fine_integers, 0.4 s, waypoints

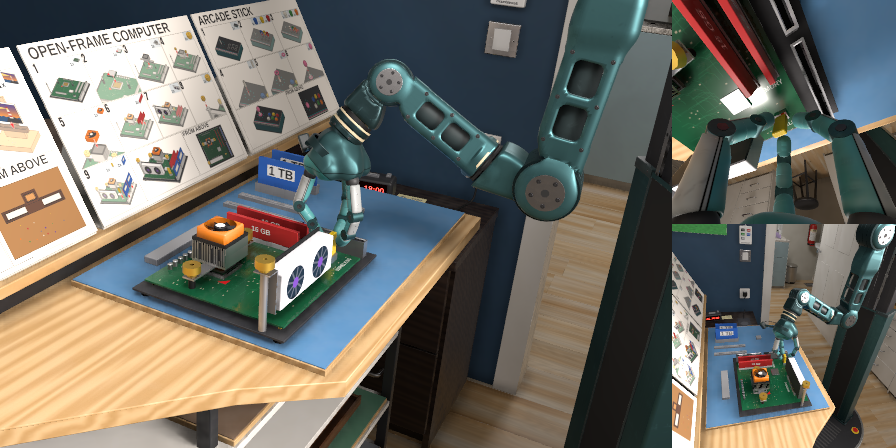R 395 -87 80, -1 8 -100, -100 -3 1, 26, tips 0 -22 152, 18 10 152, -19 11 153. Base. Camera 478 946 563, -8 -91 -41, -100 5 7
39543,-8702,7954,-22189,21562,966,2625,0,-2190,15208,1783,1029,15223,-1887,1089,15266,0,0,0

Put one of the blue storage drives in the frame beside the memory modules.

39678,-9545,10224,-22438,21220,496,2623,0,-2226,15182,1803,1021,15219,-1900,1039,15270,-2,0,0
